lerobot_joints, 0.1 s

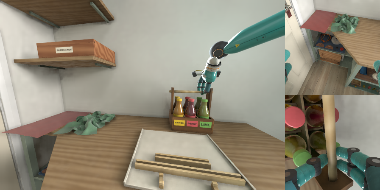R joints 75 115 -83 97 -103 53 -120, 402 -688 230, 37 -43 -82, 55 -61 57, 9, tips 0 -14 145, 12 12 146, -12 12 146. L joints 22 71 27 131 -91 78 -79, 416 295 374, 70 -45 -56, -55 -83 -3, 126, tips 0 75 145, 12 -74 147, -12 -74 147. Torso joints 485. Base. Head -39 9. Camera 181 -58 300, 77 -61 -16, -62 -78 0
{"right_j1.pos": 74.8, "right_j2.pos": 114.5, "right_j3.pos": -83.4, "right_j4.pos": 97.2, "right_j5.pos": -102.5, "right_j6.pos": 53.0, "right_j7.pos": -120.3, "right_grip.pos": 7, "right_thumb_x.pos": 0.0, "right_thumb_y.pos": -14.3, "right_thumb_z.pos": 144.6, "right_index_x.pos": 11.5, "right_index_y.pos": 12.1, "right_index_z.pos": 146.1, "right_middle_x.pos": -11.5, "right_middle_y.pos": 12.0, "right_middle_z.pos": 146.2, "left_j1.pos": 21.7, "left_j2.pos": 71.1, "left_j3.pos": 27.0, "left_j4.pos": 130.6, "left_j5.pos": -91.3, "left_j6.pos": 78.1, "left_j7.pos": -78.9, "left_grip.pos": 100, "left_thumb_x.pos": 0.0, "left_thumb_y.pos": 75.1, "left_thumb_z.pos": 145.4, "left_index_x.pos": 11.5, "left_index_y.pos": -74.1, "left_index_z.pos": 146.5, "left_middle_x.pos": -11.5, "left_middle_y.pos": -74.1, "left_middle_z.pos": 146.5, "t1.pos": 485.0, "forward.pos": 0.0, "left.pos": 0.0, "turn_left.pos": 0.0, "pan.pos": -38.5, "tilt.pos": 9.3}

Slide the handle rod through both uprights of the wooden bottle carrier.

{"right_j1.pos": 74.8, "right_j2.pos": 114.5, "right_j3.pos": -83.4, "right_j4.pos": 97.2, "right_j5.pos": -102.5, "right_j6.pos": 53.0, "right_j7.pos": -120.3, "right_grip.pos": 6, "right_thumb_x.pos": 0.0, "right_thumb_y.pos": -15.9, "right_thumb_z.pos": 144.6, "right_index_x.pos": 11.5, "right_index_y.pos": 12.6, "right_index_z.pos": 146.1, "right_middle_x.pos": -11.5, "right_middle_y.pos": 12.0, "right_middle_z.pos": 146.2, "left_j1.pos": 21.7, "left_j2.pos": 71.1, "left_j3.pos": 27.1, "left_j4.pos": 130.6, "left_j5.pos": -91.3, "left_j6.pos": 78.1, "left_j7.pos": -78.9, "left_grip.pos": 100, "left_thumb_x.pos": 0.0, "left_thumb_y.pos": 75.2, "left_thumb_z.pos": 145.4, "left_index_x.pos": 11.5, "left_index_y.pos": -74.1, "left_index_z.pos": 146.5, "left_middle_x.pos": -11.5, "left_middle_y.pos": -74.1, "left_middle_z.pos": 146.5, "t1.pos": 485.0, "forward.pos": 0.0, "left.pos": 0.0, "turn_left.pos": 0.0, "pan.pos": -38.4, "tilt.pos": 9.4}
